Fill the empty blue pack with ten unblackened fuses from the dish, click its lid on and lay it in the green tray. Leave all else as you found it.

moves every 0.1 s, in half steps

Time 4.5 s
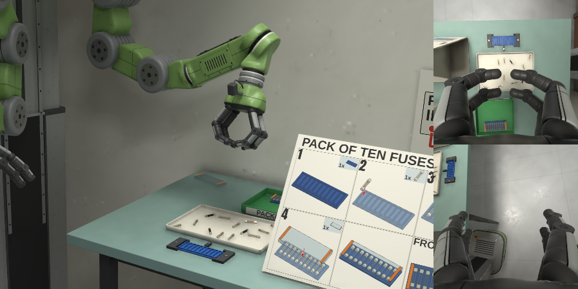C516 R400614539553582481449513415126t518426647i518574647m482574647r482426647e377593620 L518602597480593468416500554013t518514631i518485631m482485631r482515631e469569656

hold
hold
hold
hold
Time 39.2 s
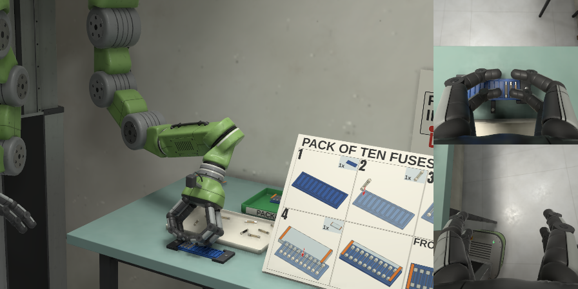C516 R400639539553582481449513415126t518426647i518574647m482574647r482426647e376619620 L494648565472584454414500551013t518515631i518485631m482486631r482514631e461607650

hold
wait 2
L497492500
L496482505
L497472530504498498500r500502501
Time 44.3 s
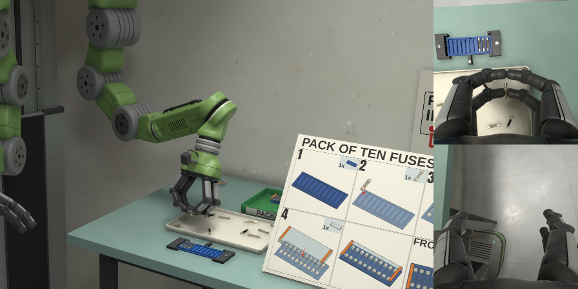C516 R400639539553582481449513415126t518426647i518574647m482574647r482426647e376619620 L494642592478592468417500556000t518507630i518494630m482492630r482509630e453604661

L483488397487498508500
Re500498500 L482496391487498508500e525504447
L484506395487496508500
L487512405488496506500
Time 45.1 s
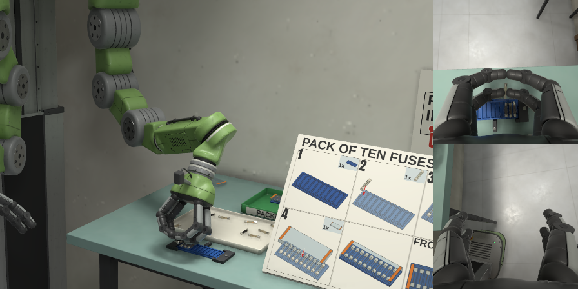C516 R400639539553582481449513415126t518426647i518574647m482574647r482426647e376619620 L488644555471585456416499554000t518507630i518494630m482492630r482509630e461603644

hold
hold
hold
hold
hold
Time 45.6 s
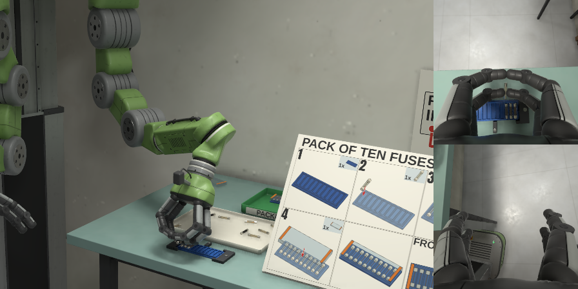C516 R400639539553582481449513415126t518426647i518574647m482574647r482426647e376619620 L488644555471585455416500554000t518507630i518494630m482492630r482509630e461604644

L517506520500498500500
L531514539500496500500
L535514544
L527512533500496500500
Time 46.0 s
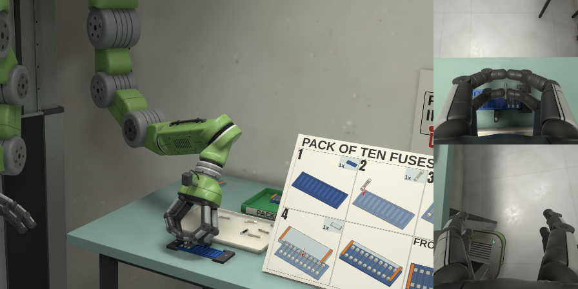C516 R400639539553582481449513415126t518426647i518574647m482574647r482426647e376619620 L493646561472585455415500552000t518507630i518494630m482492630r482509630e462605647

L517510518
L506514509
L499510502
L499506502
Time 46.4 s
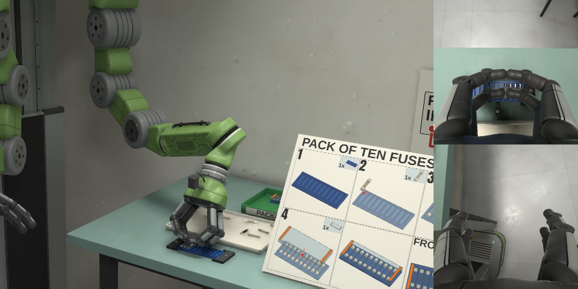C516 R400639539553582481449513415126t518426647i518574647m482574647r482426647e376619620 L496648563473585454414500551000t518507630i518494630m482492630r482509630e462606648

L501502506
L503502510
L503502510
hold
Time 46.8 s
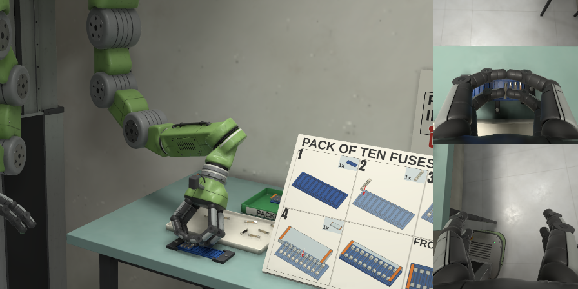C516 R400639539553582481449513415126t518426647i518574647m482574647r482426647e376619620 L496649564473585454414500551000t518507630i518494630m482492630r482509630e462606649

Lt500501500i500500499m500500499r500499500
Lt500504500i500495500m500497500r500503500
Lt500507500i500492500m500494500r500506501
Li500492501
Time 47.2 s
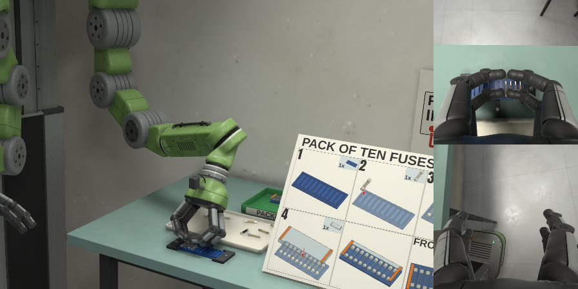C516 R400639539553582481449513415126t518426647i518574647m482574647r482426647e376619620 L496649564473585454414500551004t518511630i518491630m482489630r482510629e462606649

Lr500506502
Lr500506502
Lr500505502
hold
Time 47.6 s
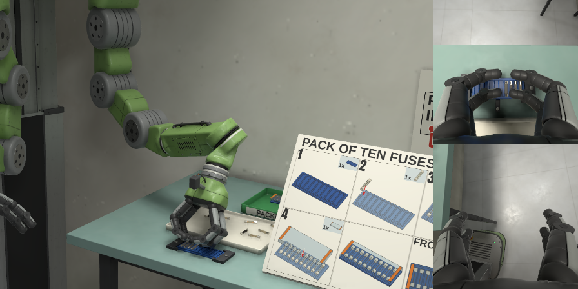C516 R400639539553582481449513415126t518426647i518574647m482574647r482426647e376619620 L496649564473585454414500551013t518514630i518486631m482486630r482513629e462606649

Lr500504503
Lr500504503
hold
hold
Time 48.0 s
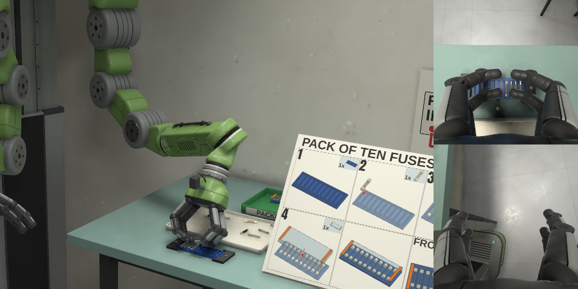C516 R400639539553582481449513415126t518426647i518574647m482574647r482426647e376619620 L496649564473585454414500551013t518515630i518486631m482486630r482515630e462606649

hold
Lr500503503
L499496502
L497486500r500503504
L506478505500494500500
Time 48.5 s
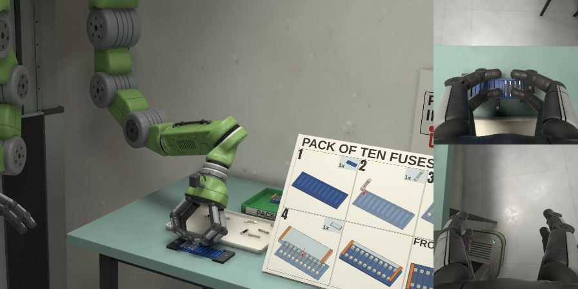C516 R400639539553582481449513415126t518426647i518574647m482574647r482426647e376619620 L496647564473585454414500551013t518515630i518486631m482486630r482517633e462605649

L524470515504482501500r500499500
L541466526508472499500r500497498
L550468530511466498500r500497497
L554474531511462498500
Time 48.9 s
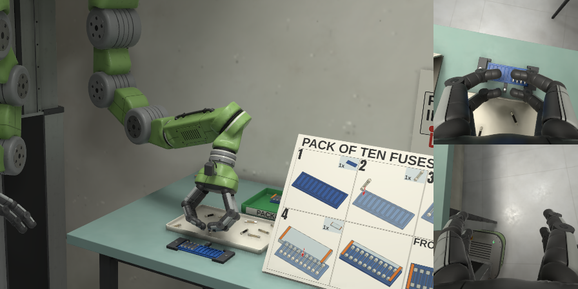C516 R400639539553582481449513415126t518426647i518574647m482574647r482426647e376619620 L505641569483588455405498532013t518515630i518486631m482486630r482515631e463603650

L556480532510460500500
L556484532510460500500
L555488534508460499500
L555492534507460498500
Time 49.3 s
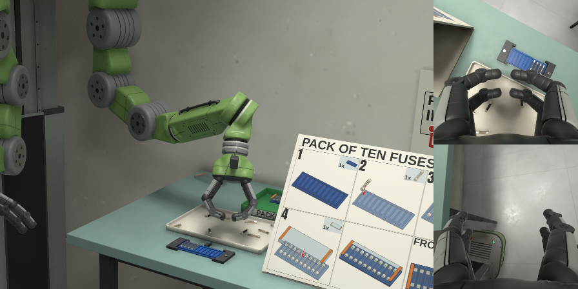C516 R400639539553582481449513415126t518426647i518574647m482574647r482426647e376619620 L517638575495590457400496504013t518515630i518486631m482486630r482515631e465601651

L555500534505458496500
L556504532504458498500
Re500498500 L556508532504460498500e508510506
L554512531502460497500
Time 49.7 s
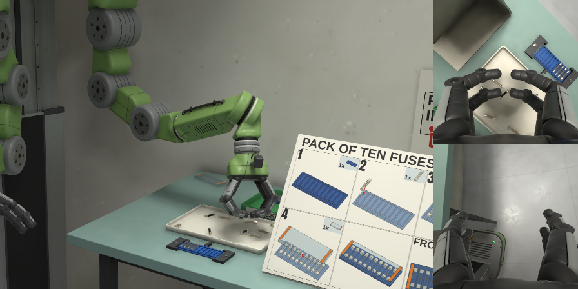C516 R400639539553582481449513415126t518426647i518574647m482574647r482426647e376619620 L528639581506591460402497478013t518515630i518486631m482486630r482515631e466601653

L550516530501462496500
L542516527501468496500
L533516523501474496500
L522512514500482497500
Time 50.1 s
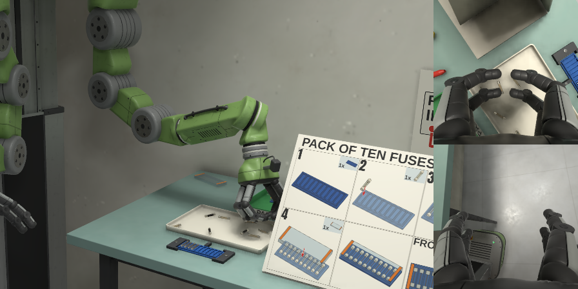C516 R400639539553582481449513415126t518426647i518574647m482574647r482426647e376618620 L539643587518591464411500454013t518515630i518486631m482486630r482515631e467603654

L510506507
hold
hold
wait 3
L504512501
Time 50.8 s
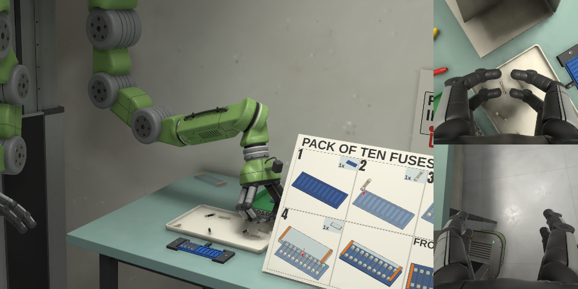C516 R400639539553582481449513415126t518426647i518574647m482574647r482426647e376618620 L539644587519591464412500453013t518515630i518486631m482486630r482515631e467604654

L509524502
L506530502
L500524503
L499518502
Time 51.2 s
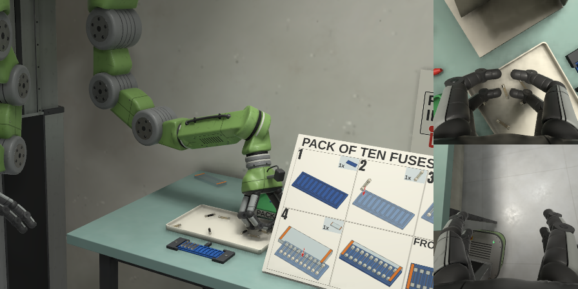C516 R400639539553582481449513415126t518426647i518574647m482574647r482426647e376618620 L541649587519591464412499453013t518515630i518486631m482486630r482515631e467605655

L499512502
L497506500
hold
hold
Lt500498501i500503500m500502501r500498501
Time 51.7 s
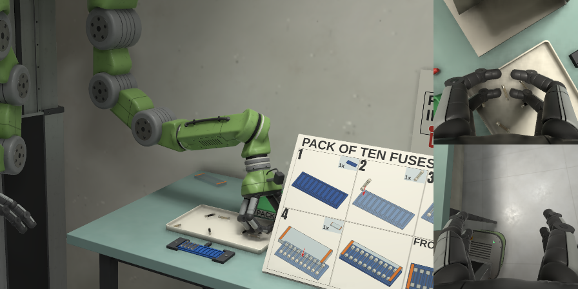C516 R400639539553582481449513415126t518426647i518574647m482574647r482426647e376618621 L541650587519591464412500453013t518515630i518486631m482485630r482514630e467605655

Lt500496501i500505500m500504501r500496501
Lt500496501i500505500
Lt500495500i500505500m500505500r500495500
L499504502t500496500i500505500m500505500r500495500
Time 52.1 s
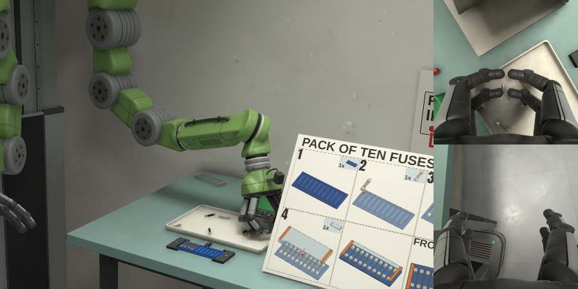C516 R400639539553582481449513415126t518426647i518574647m482574647r482426647e376618620 L541650587519591464412500453002t518509631i518491631m482489630r482511630e467605655

Lt500496499i500505500m500505500r500495500
Lt500496499m500500501r500498500
Lt500500499i500502499m500502499r500498499
Lt500500498i500503497m500503498r500497498
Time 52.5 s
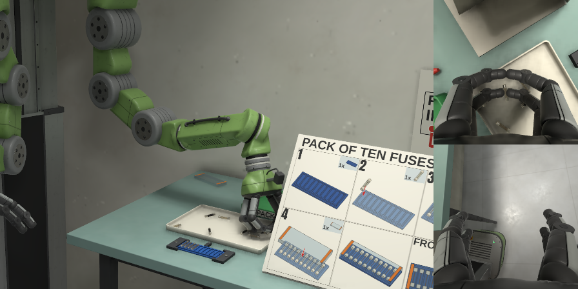C516 R400639539553582481449513415126t518426647i518574647m482574647r482426647e376618620 L541650587519591464412500453000t518507631i518494631m482491630r482509630e467605655

L499494502
L499486502t500499499i500502498
L499478502r500498499
L497476500
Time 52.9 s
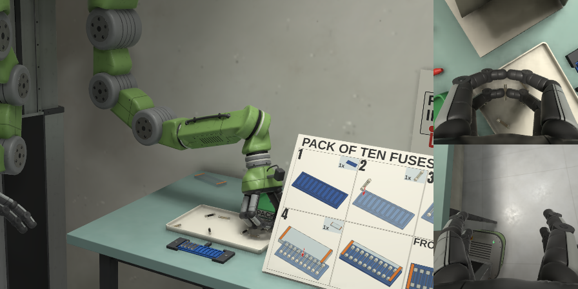C516 R400639539553582481449513415126t518426647i518574647m482574647r482426647e376618620 L541648587519591464412500453000t518508630i518495630m482491630r482508630e467605655

L497474500
L497476500
L499484502
hold
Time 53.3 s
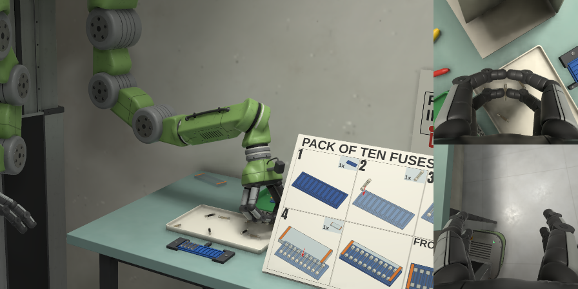C516 R400639539553582481449513415126t518426647i518574647m482574647r482426647e376618620 L540644588519591464412500453000t518508630i518494630m482491630r482508630e467603654

hold
hold
L484492491500508500500
L467484480497518500500
L449478469497528500500
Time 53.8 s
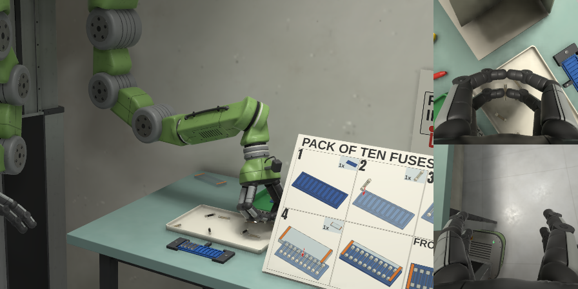C516 R400639539553582481449513415126t518426647i518574647m482574647r482426647e376618620 L539643586518591463410500456000t518508630i518494630m482491630r482508630e467603654

L438480463496534502500
L433480457496538502500m500502499
L428488456496540502500
L428490453494540501500
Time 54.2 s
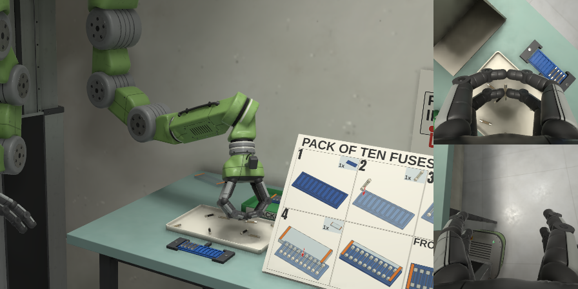C516 R400639539553582481449513415126t518426647i518574647m482574647r482426647e376618621 L524639577506590457402498483000t518508630i518494630m482491630r482508630e464602653

L428494453493540502500
L427496455492540501500
Re500498500 L427500455492542501500e492508487
L428504453492542501500
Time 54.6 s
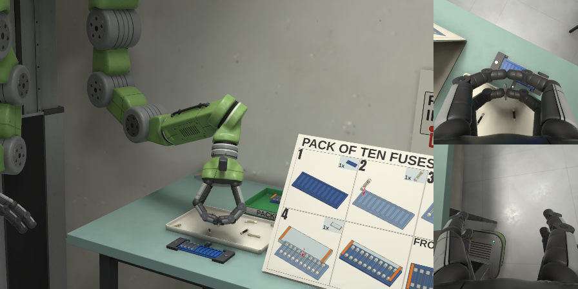C516 R400639539553582481449513415126t518426647i518574647m482574647r482426647e376618621 L508639567493588453401498512000t518508630i518494630m482491630r482508630e462603650

L429508454492540501500
L434514458490536503500
L441516463489534502500
L451516468489528502500
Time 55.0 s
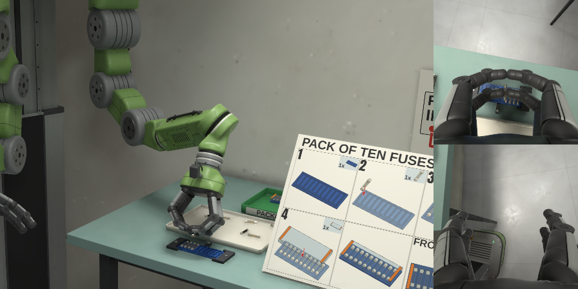C516 R400639539553582481449513415126t518426647i518574647m482574647r482426647e376618621 L496641559481585452406499535000t518508630i518494630m482491630r482508630e460604647

L464516478492520501500
L478510489496512502500
hold
hold
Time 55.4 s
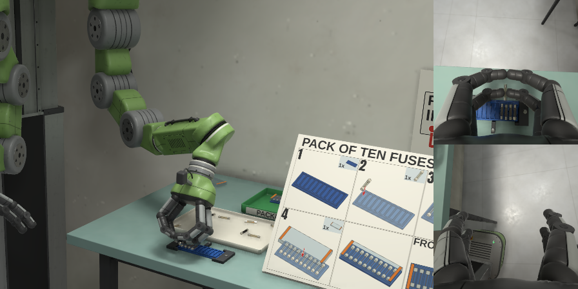C516 R400639539553582481449513415126t518426647i518574647m482574647r482426647e376618621 L489643554474583451412500547000t518508630i518494630m482491630r482508630e460604646

L500498503
hold
hold
hold
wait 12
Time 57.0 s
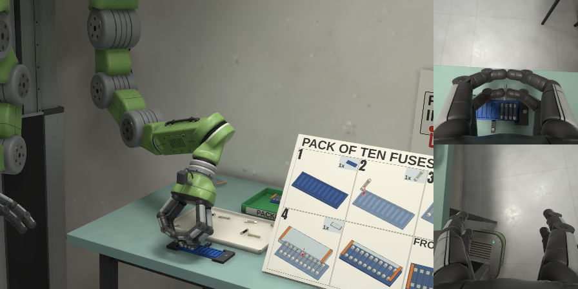C516 R400639539553582481449513415126t518426647i518574647m482574647r482426647e376618621 L490643554474583451412500547000t518508630i518494630m482491630r482508630e460604646

L517506518500502500500
L536512532500504500500
L539514535500504500500
L531512529498504499500
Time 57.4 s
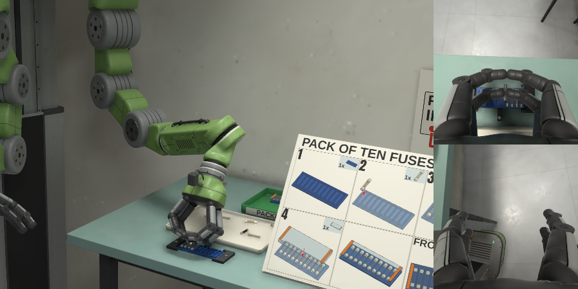C516 R400639539553582481449513415126t518426647i518574647m482574647r482426647e376618621 L495645559473583452413499548000t518508630i518494630m482491630r482508630e462605647

L517512518
L505512506
L499510502
L499506502
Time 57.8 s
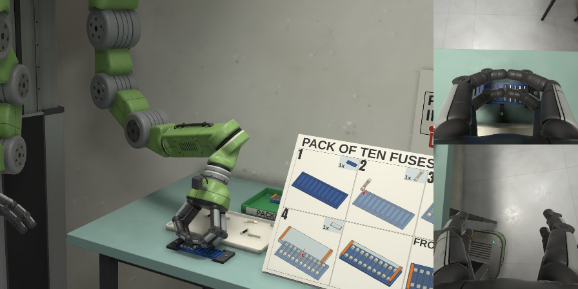C516 R400639539553582481449513415126t518426647i518574647m482574647r482426647e376618621 L497648561472583451413500550000t518508630i518494630m482491630r482508630e463605648

L501502506
L503500510
L503500510
L502502507
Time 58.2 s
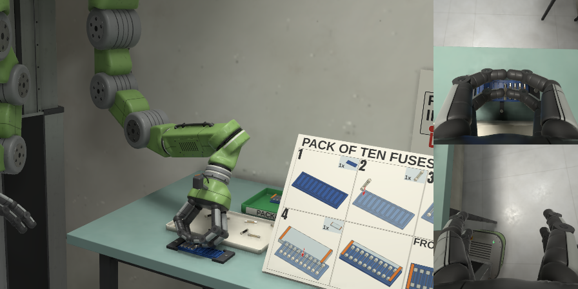C516 R400639539553582481449513415126t518426647i518574647m482574647r482426647e376618621 L498648562473583451413500549000t518508630i518494630m482491630r482508630e463606649

L500502503t500501500i500499500m500500499r500500499
Lt500504500i500495500m500497500r500503500
Lt500506501i500492501m500495501r500506501
Li500492501m500495501r500507502
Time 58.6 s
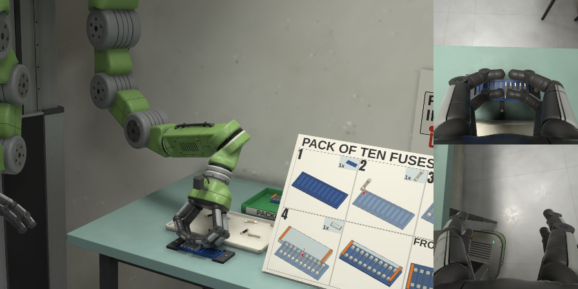C516 R400639539553582481449513415126t518426647i518574647m482574647r482426647e376618621 L498649562473583451413500549007t518512630i518489630m482488630r482510629e463606649

Li500495501r500507503
Lr500506502
Lt500501500r500505502
Lr500505502
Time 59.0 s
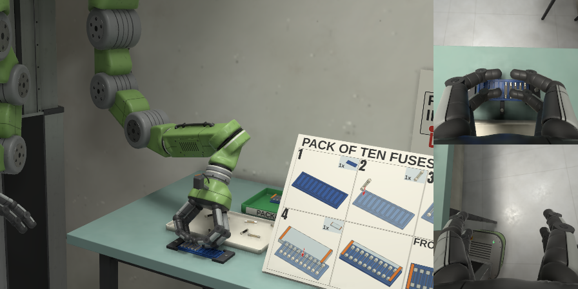C516 R400639539553582481449513415126t518426647i518574647m482574647r482426647e376618621 L498648562473583451413500549012t518514631i518486631m482486631r482514630e463606649

hold
Lr500504503
Lr500503503
hold
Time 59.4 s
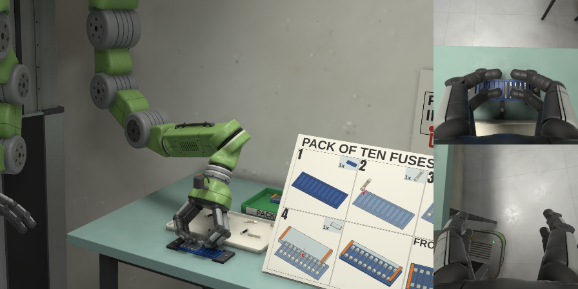C516 R400639539553582481449513415126t518426647i518574647m482574647r482426647e376618621 L498648562473583451413500549013t518515631i518486631m482486631r482515630e463606649

hold
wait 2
Lr500503503
hold
L497496500
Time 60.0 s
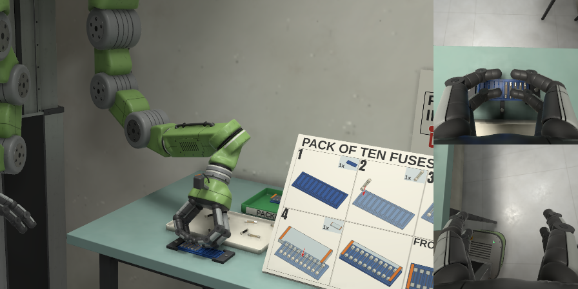C516 R400639539553582481449513415126t518426647i518574647m482574647r482426647e376618621 L498648562473583451413500549013t518515631i518486631m482486631r482515630e463605649

L497486500
L502478517503500500500t500505500i500494500m500494500r500508502
L514470548507498498500t500510501i500490500m500490500r500509499
L525468579509494494500r500507498
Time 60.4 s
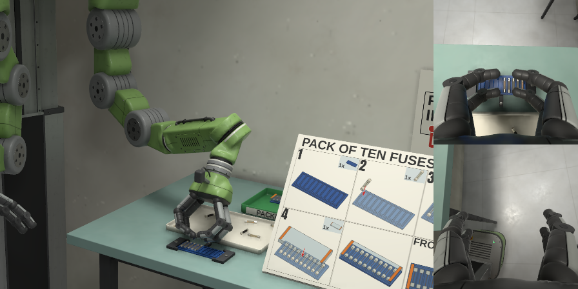C516 R400639539553582481449514415126t518426647i518574647m482574647r482426647e376618621 L499645566473584453413500549021t518519631i518482631m482482631r482521633e463604650

L531470599511494496500t500506500i500494500m500494500r500503498
Re500498500 L534478608512494494500t500502499e491500538
L537488611514494495500e491502538
L536500608514492495500
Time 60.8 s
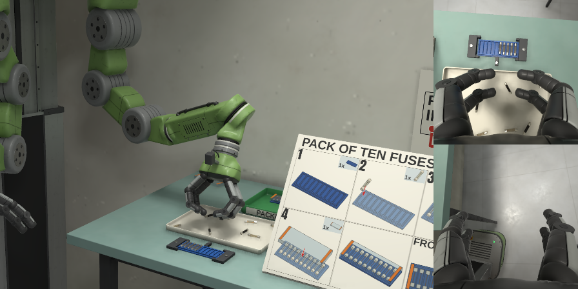C516 R400639539553582481449514415126t518426647i518574647m482574647r482426647e376618621 L505641585479588457411500545033t518525631i518476631m482476631r482524631e460605659

L536508602514492495500
L529514587512494494500
L524516568511496496500
L515514546
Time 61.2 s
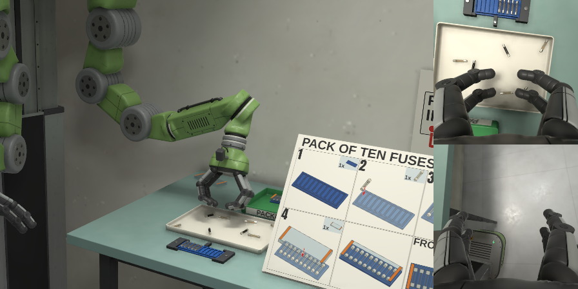C516 R400639539553582481449513415126t518426647i518574647m482574647r482426647e376618621 L513643605484592464408500540033t518525631i518476631m482476631r482524631e458605664

hold
L501500506501500498500
hold
hold
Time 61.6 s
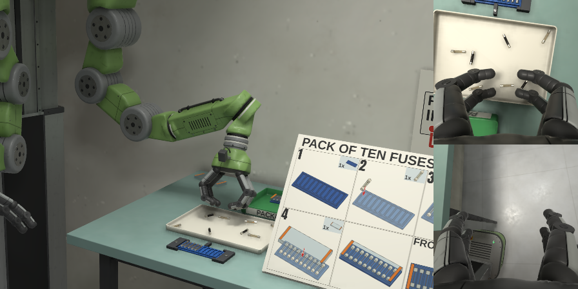C516 R400639539553582481449513415126t518426647i518574647m482574647r482426647e376618621 L514644608485593465408500540033t518525631i518476631m482476631r482524631e458605665

hold
L494512498500494500500
L492526494500490500500
L494530495500492500500
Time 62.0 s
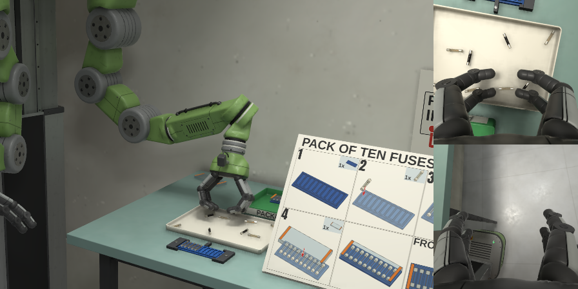C516 R400639539553582481449513415126t518426647i518574647m482574647r482426647e376618621 L513647607486593465407500536033t518525631i518476631m482476631r482524631e457606665

L498524499
L499516502
L499510502
hold
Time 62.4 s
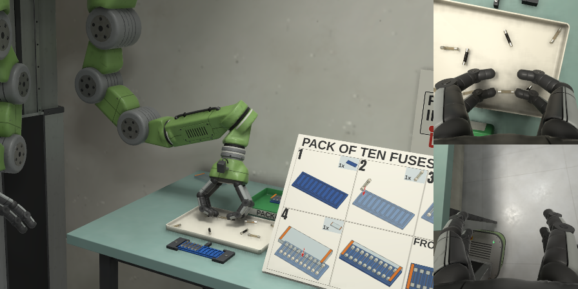C516 R400639539553582481449513415126t518426647i518574647m482574647r482426647e376618621 L513650607487593465407500535033t518525631i518476631m482476631r482524630e456608666

hold
Lt500496500i500503500m500503500r500498500
Lt500493500i500505500m500505500r500495500
Lt500494500i500505500m500505500
